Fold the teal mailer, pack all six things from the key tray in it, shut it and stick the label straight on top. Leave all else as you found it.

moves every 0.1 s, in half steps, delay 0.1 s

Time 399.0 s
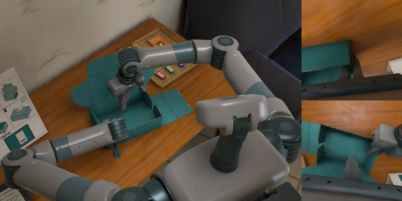C550 R498828513494600503416497445000e590761526 L469852496470580551413498451009e421785413

R680502586
R674512591
R672526591
R668542590
R661556585
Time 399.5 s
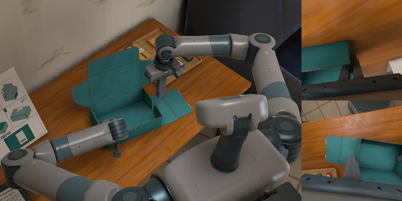C550 R534830532498600500413499451000e624762527 L469852496470580551413498451009e421785413

R642576575
R620590564
R587590546
R559574532 L497506496
R532546516
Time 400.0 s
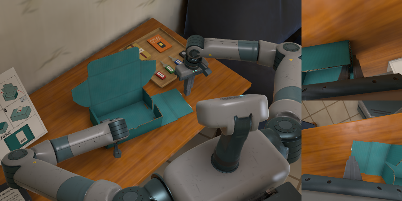C550 R560846546499600500413499451000e642767522 L469852496470581551413498451009e421785413

hold
hold
hold
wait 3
R498496498
hold
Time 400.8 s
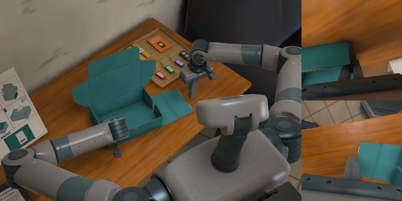C550 R563851548499600500413499451000e644768522 L469852496470580551413498451009e421786413

hold
hold
R492512499500500498500
R486526500500498498500
R484534498
R485530496
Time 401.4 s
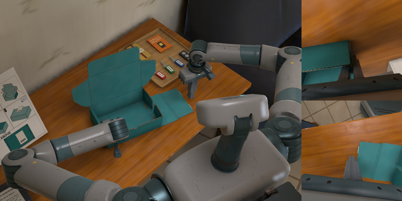C550 R562853548500600500413500451000e641770522 L469852496470581551413498451009e421786413

R487518492500500500500
R486508490
R487500492
hold
R491494495497500505500
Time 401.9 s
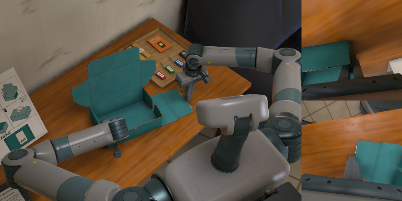C550 R559856547500600500413500451000e639771522 L469852496470581551413498451009e421785413

R493488495493500511500
R491480495489500520500
R491474493486500528500
R489468491482500533500
R486464490479500537500
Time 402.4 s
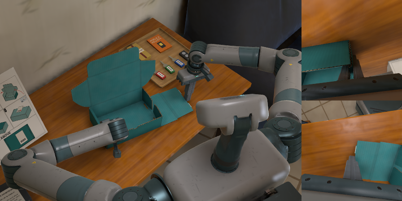C550 R559853547490599494413488451000e645771520 L469852496470581551413498451009e421785413

R482462488479500537500
R476462485479500539500
R467464480479500539500
R458472476479500539500
R451486470481500537500
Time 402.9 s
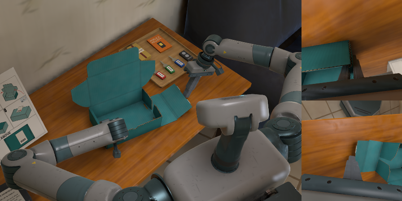C550 R556846545465592480420460455000e653773517 L469852495470581551413498451009e420785412

R447502469482500531500
R463506479489500522500
hold
hold
R497498496
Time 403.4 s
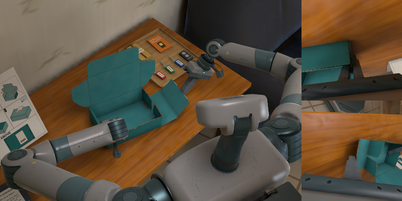C550 R548846541450582472429443460000e653777515 L469852496470581551413498451009e421785413

hold
hold
R486516490
R473532483
R467542480
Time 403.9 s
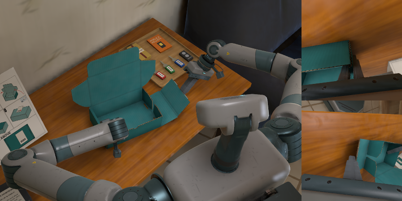C550 R547847540450582472429443460000e652778516 L469852496470581551413498451009e421785413

R471540484e473518506
R476526485
R480522485498498500500 L504506501497500505500
R479510483496498503500 L504506501
R477500481495498507500
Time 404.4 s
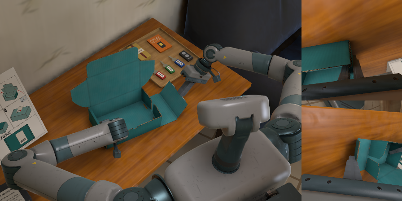C550 R545850540450582472429442460000e651779516 L468852495470581551413498451009e420785412

R473488480491498511500
R468476476488498518500
R462462473485498522500
R455452470485498524500
R449450465
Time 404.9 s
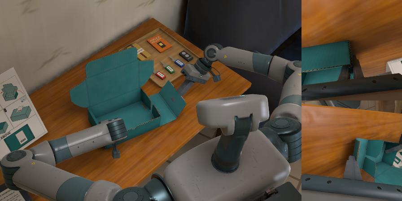C550 R542846538443576468434435463000e651781515 L468852495470581551413498451009e420785412

R456456472493500511520
R456462476
R455472478498500502521
R453478480
R451480479500500500514
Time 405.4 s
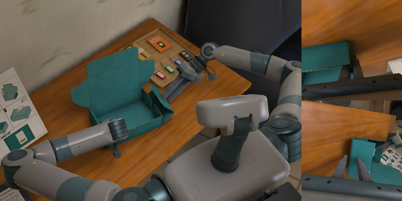C550 R533839533439571465438429465036e648781517 L469852495469581551413498451009e421786413

R451484479
R451490481500500500508
R453494482e463498513
R453496482
R457496482
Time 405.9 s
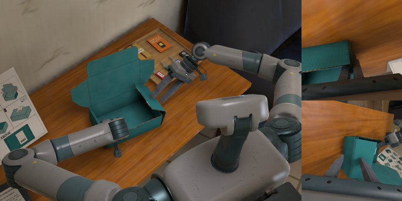C550 R523836529439571464438429465058e641781519 L469852496469581550413498450009e421786413

R461496479
R473496483
R484498490500500500503
R493498495500500500503
hold
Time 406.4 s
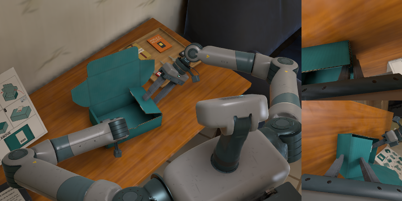C550 R517836526439571465438429465061e637781520 L469852496469581550413498450009e421786413

R500500498
hold
hold
hold
R497506496518506487500
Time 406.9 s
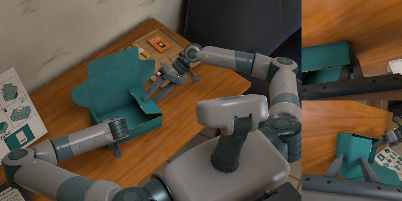C550 R517836526439571465439429465061e637781520 L469852496470581550413498451009e421786413

R493512495537512475500
R491516493554518464500
R493518491561520461500
R495522491564518463500
R499528492566516467497
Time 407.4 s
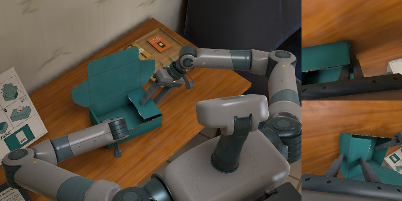C550 R516839525452587493423454455061e631772524 L469852496470581550413498451009e421786413

R501534496565512471500
R506538497563510475494
R510540501560508480500
R512544500552504485490
R517542504543502488500
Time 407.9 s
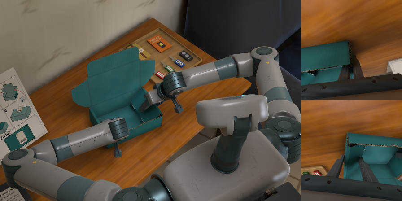C550 R517846525470588537414492450043e616776525 L469852496470581550413498451009e421786413

R519542503531500494489
R523530507520500495500
R521520507510500497468 L500506498497500505521
R517508508 L498506500497498505500
L500500502497496505500
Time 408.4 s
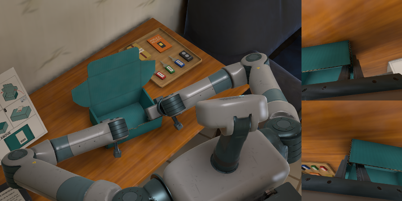C550 R520851526472581552414503449009e615780524 L469852495470581550413497451030e421786413

R510510503501500496500 L501480504499496504500
L502458502
L504424501
L506396503500500500500e488442518
L521384517495508495500
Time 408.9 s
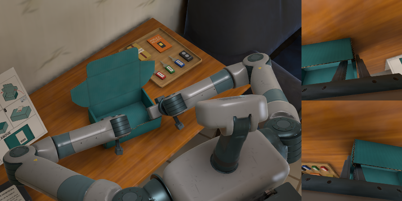C550 R520851526472581552414502450008e616780524 L469845496467581549414495450030e421781416

L543392532488516489500
L572420555480528485500
L599444573477536479469
L608466580473540478500e551462578
L612476581475538477500e559470579
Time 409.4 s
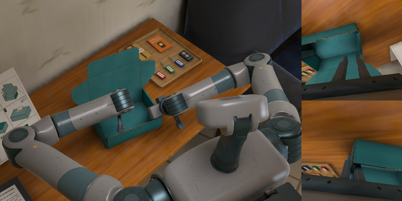C550 R521851526471581552414502449008e617780524 L481828505482588544407499464009e426769428

L614482581479534481500e572478583
L614490579484528484500e582490582
L614494577488522488500e590494580
L611504575490516489500
L600526567493512491500
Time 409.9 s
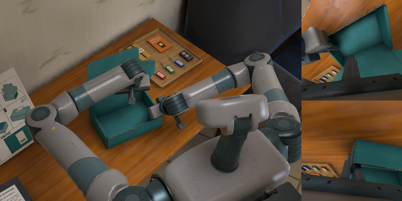C550 R521851526471581551414501449008e617780524 L504825522501595532401507484000e443766445

L582546555493510493500
L551544533
L525526517500504498500
hold
hold
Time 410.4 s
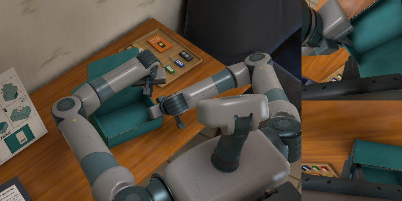C550 R521851526471581551414501449008e617780524 L517832532507596528401510490000e454770452

hold
hold
hold
L497500496
L495500495
hold
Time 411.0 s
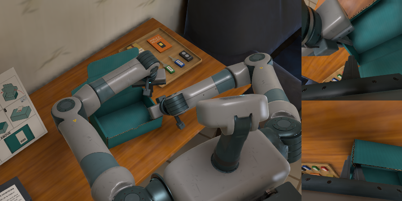C550 R521851526471581551414501449008e617780524 L517832532507596528401510490000e453770452

hold
hold
hold
R502508500501502494507 L500508498
L500520498
L500528498
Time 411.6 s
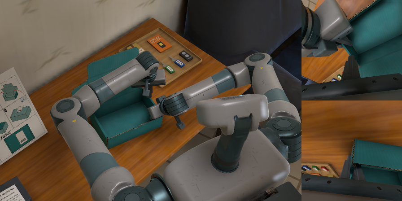C550 R521851526471581552414502449009e617780524 L517833531507596528401510490000e453771451

R502508500501502494507 L500528498
L498530498
R502508500501502494507 L498536498
R502506500501502496507 L500542498
L500546498
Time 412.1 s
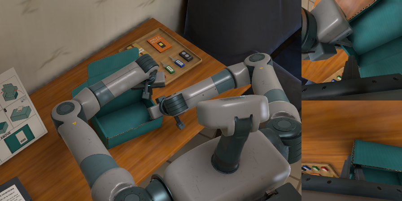C550 R521852526472581551414502449010e616780523 L517835531507595529401510490000e453773451

L500548498
L500550498
hold
hold
hold
hold
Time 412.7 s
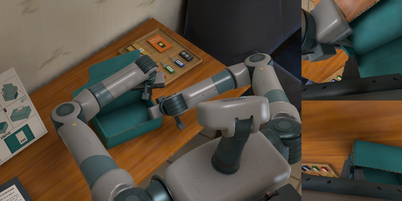C550 R521852526472581552414502449009e617781523 L517835531508595530401511490000e453773451

hold
R502504500501502496490 L500540498
L500528498
L500516500
R502504500501502494521 L500502500
L500488500e503486506
R500498500 L495472495498496500540e497476505
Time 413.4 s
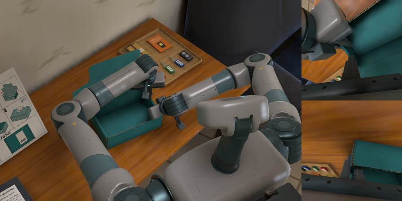C550 R521853526472581551414503449030e616781523 L517835531507596528401510490000e453773451

R500478498502500498500 L468450470490484501500
R499458496 L437432436480470501500
R499438496 L410438403476468501500
R499424496 L399452385480472501500
R500416498500500498500 L396470373484482502500e398482423
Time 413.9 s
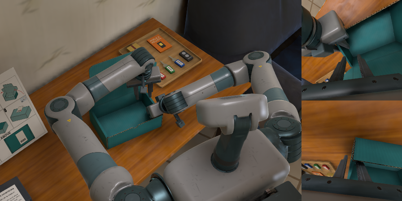C550 R521846526473581552414504449030e615776525 L507825522503598520404508475040e444766446

R506416499495500497500 L395478367488486502500
R518420501489500493500 L396482363490490501500
R533430504483502490500 L398484363492490499500
R543446504478502489500 L398484363492490499500
R547462506474502487500 L398484365490490499500
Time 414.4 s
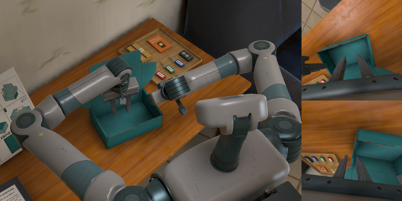C550 R524830527476585547414504449030e619765527 L486821495501599513406506465040e422764425

R549474505472500488500 L398484365490490501500
R551482505472500486540 L398484365490490501500e425482369
R551486505472500486540 L398486363490492501500e430480358
R551486505472500486540 L398484363492492499500e439478351
R551484505472502486540 L398484363492492499500
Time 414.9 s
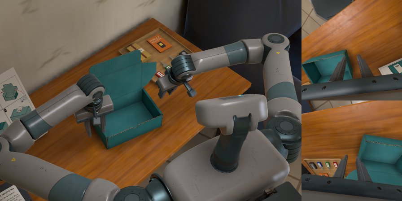C550 R534825528485594529414502449030e628758527 L465818468500600508409504459040e407760397

R551484505472502486540 L400484364492490499500
R551484505472502486540 L400484364490490501500
R549484505472500488523 L400484364490490501500
R551484503472500488500 L400484364490490501500
R549486503474500487500 L405484372492492501500
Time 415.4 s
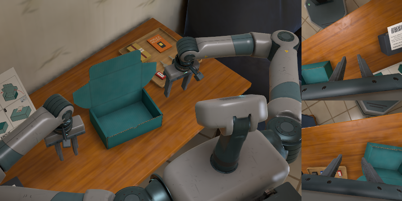C550 R545822530495599510414500449080e634755526 L444815440500600503412502453040e400756362

R535488501483500490500 L432488406494494501500
R520494501
R508498501
hold
hold
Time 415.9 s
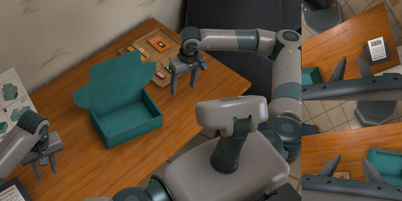C550 R550821530500600500414500449080e635754526 L434813426500600500414500450040e401754348

hold
R502498498500500500500
hold
hold
hold
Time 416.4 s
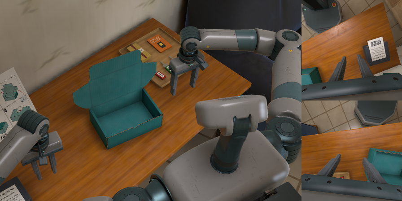C550 R550821530500600500414500449080e635754526 L434813426500600500414500449040e401754348

hold
R504500499 L504498497
L504498499
R506500499 L504498499
hold
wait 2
